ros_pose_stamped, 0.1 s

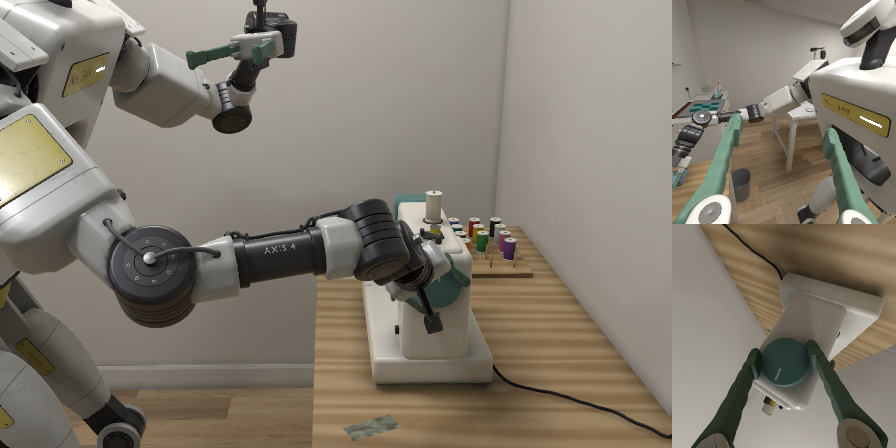R 752 -156 208, 42 71 -56, -80 0 -60, 69. L 369 86 577, -36 -93 -7, -93 36 -10, 124. Camera 558 -1256 709, 1 95 -33, 100 -1 0
right_pose: {position: {x: 0.7516, y: -0.1559, z: 0.2079}, orientation: {x: -0.705, y: 0.533, z: 0.055, w: 0.465}}
right_gripper: {position: 0.0690}
left_pose: {position: {x: 0.3685, y: 0.0859, z: 0.5766}, orientation: {x: 0.382, y: -0.624, z: 0.415, w: 0.541}}
left_gripper: {position: 0.1240}

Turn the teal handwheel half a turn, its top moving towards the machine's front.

right_pose: {position: {x: 0.7507, y: -0.1556, z: 0.2070}, orientation: {x: -0.708, y: 0.492, z: -0.005, w: 0.507}}
right_gripper: {position: 0.0546}
left_pose: {position: {x: 0.3688, y: 0.0860, z: 0.5765}, orientation: {x: 0.382, y: -0.623, z: 0.415, w: 0.541}}
